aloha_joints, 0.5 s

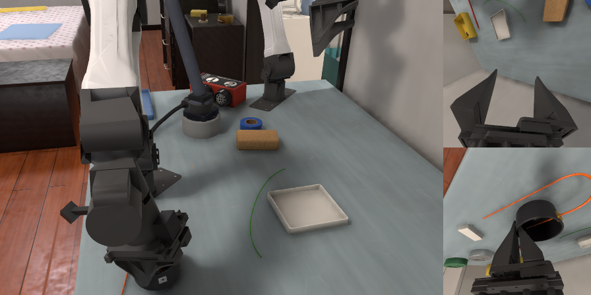R joints -48 -1 127 49 73 -62, 235 -478 24, 27 13 -95, -26 96 6, 4. L joints 33 -25 106 61 79 57, 247 99 238, 40 -48 -78, -22 78 -59, 75. Camera 565 -780 489, -47 73 -49, 84 54 1
[0.571, -0.432, 1.856, 1.070, 1.385, 0.996, 1.00, -0.845, -0.021, 2.220, 0.855, 1.275, -1.088, 0.06]

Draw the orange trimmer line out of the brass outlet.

[0.621, -0.386, 1.799, 1.092, 1.414, 0.909, 0.85, -0.777, -0.121, 2.105, 1.048, 1.289, -1.006, 0.00]
